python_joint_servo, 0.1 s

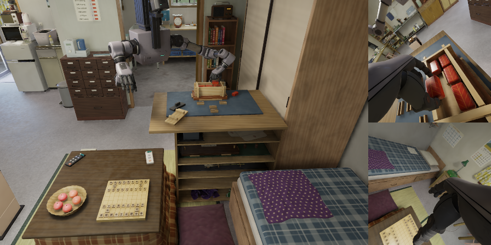R joints 58 26 95 27 -115 2, 593 -425 391, 0 0 -100, 100 0 0, 96, tips 15 -12 123, 26 105 124, 5 106 125, -16 106 122, -40 102 103. L joints 8 64 110 106 -104 -83, 357 415 161, 1 0 -100, 38 93 0, 32, tips 15 -15 124, 23 -80 126, 5 -45 66, -12 -42 59, -28 -39 53. Torso joints 782. Base. Camera 1811 -836 914, -72 46 -52, 54 84 -1
right.servo_j([1.005, 0.458, 1.656, 0.474, -2.006, 0.041])
right.gripper.move(0.096)
right.move_thumb(0.015, -0.012, 0.123)
right.move_index(0.026, 0.105, 0.124)
right.move_middle(0.005, 0.106, 0.125)
right.move_ring(-0.016, 0.106, 0.122)
right.move_little(-0.040, 0.102, 0.103)
left.servo_j([0.134, 1.121, 1.919, 1.858, -1.822, -1.454])
left.gripper.move(0.032)
left.move_thumb(0.015, -0.015, 0.124)
left.move_index(0.023, -0.080, 0.126)
left.move_middle(0.005, -0.045, 0.066)
left.move_ring(-0.012, -0.042, 0.059)
left.move_little(-0.028, -0.039, 0.053)
torso.move(0.782)
base.move(0.000, 0.000, 0.000)

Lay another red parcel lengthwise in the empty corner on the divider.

left.servo_j([0.137, 1.104, 1.914, 1.843, -1.837, -1.461])
left.gripper.move(0.018)
left.move_thumb(0.015, -0.020, 0.124)
left.move_index(0.024, -0.075, 0.125)
left.move_ring(-0.012, -0.042, 0.058)
left.move_little(-0.027, -0.039, 0.053)
